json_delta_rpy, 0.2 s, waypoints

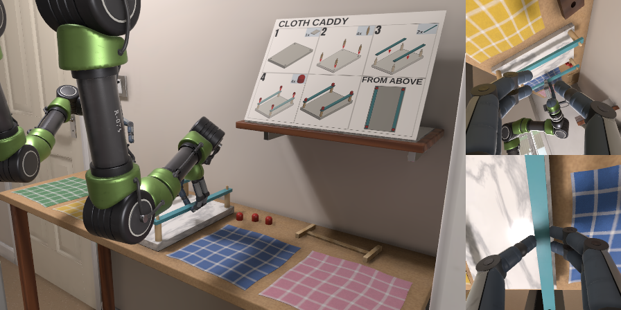R 479 -70 85, 15 6 -99, -1 -100 -6, 14, tips 0 -16 144, 12 15 146, -12 15 145. L 514 254 216, 9 -66 -74, 83 -36 42, 29, tips 0 24 145, 12 -23 147, -12 -23 147. Base. Camera -331 -792 501, 79 56 -24, 58 -81 1

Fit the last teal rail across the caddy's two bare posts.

{"right": {"position": {"x": -0.2, "y": -0.1, "z": -2.7}, "rotation": {"roll": 0.0, "pitch": 0.1, "yaw": 0.0}, "grip": 0.01, "thumb": {"thumb_x": 0.0, "thumb_y": -0.1, "thumb_z": 0.0}, "index": {"index_x": 0.0, "index_y": 1.0, "index_z": 0.5}, "middle": {"middle_x": 0.0, "middle_y": 1.0, "middle_z": 0.5}}, "left": {"position": {"x": 0.4, "y": 0.0, "z": -0.1}, "grip": 0.24, "thumb": {"thumb_x": 0.0, "thumb_y": 0.2, "thumb_z": 0.0}, "index": {"index_x": 0.0, "index_y": -0.1, "index_z": 0.0}, "middle": {"middle_x": 0.0, "middle_y": 0.2, "middle_z": 0.0}}}
